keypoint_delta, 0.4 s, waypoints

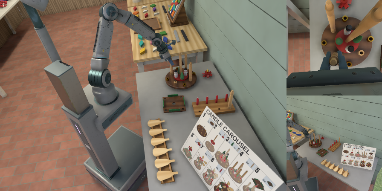R 82 894 1289, 40 92 6, 14 1 -99, 18. Base. Camera 1027, -10 67 73, 99 14 0

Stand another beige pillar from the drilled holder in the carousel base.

R500507500503500482498500516 B500500500
